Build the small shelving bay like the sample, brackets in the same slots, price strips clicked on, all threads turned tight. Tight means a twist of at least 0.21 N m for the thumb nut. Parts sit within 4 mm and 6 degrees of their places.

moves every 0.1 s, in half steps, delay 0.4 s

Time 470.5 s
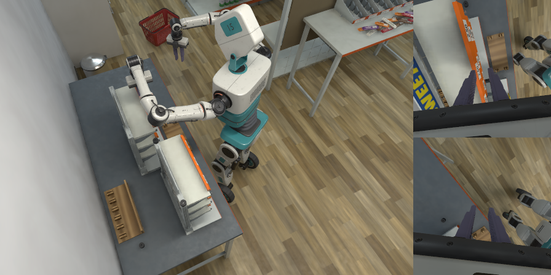C557 R451840623501600500594500466030e525774638 L412819524504600499595496532030e440776459

L549554567506534502500
L544556563508530503500
L541550557507524504500
L537542549505518503500
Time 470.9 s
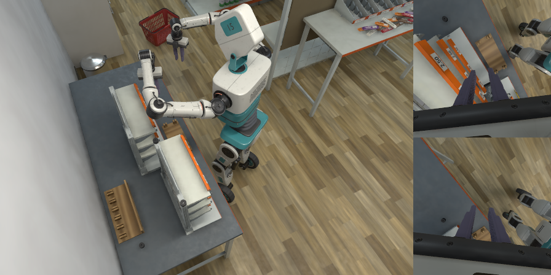C557 R451840623501600500594500466030e525774638 L424825538504600496600496502030e437773468

L529530539503512502500
L521520526503506499500
L512510515503502499500e500496507
hold
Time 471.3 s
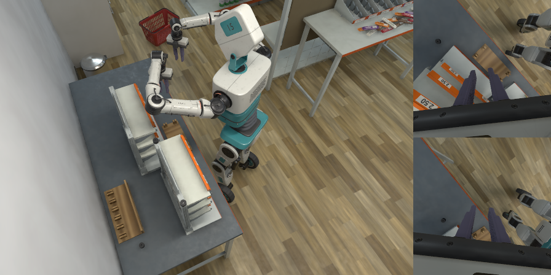C557 R451840623501600500594500466030e525774638 L434837551501600499598499481030e434776476

hold
hold
B497500497
B489500486
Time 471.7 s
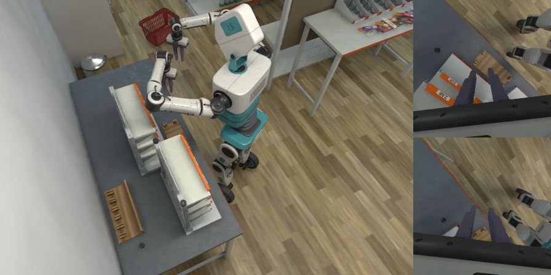C557 R451840623501600500594500466030e525774638 L437841556500600500597500476030e434776481

B477501472
B464501458
R506496499 L506496499499502502500 B454502447
R504498501 L504498501 B447503438
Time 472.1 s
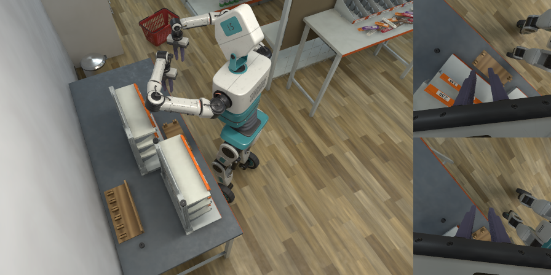C557 R453841623501600500594499465030e525774638 L438841557501600500597499476030e434776481

B442504431
B440504428
R501498498 B440504429
B444504433
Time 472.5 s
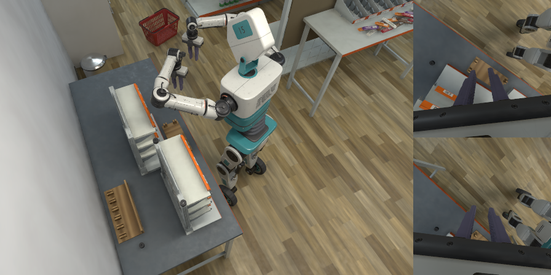C557 R480840626501600500588499453030e549774631 L456841562500600500592500462030e440776487

B449503439
B457502448
B467501460
R497502501 B478501474
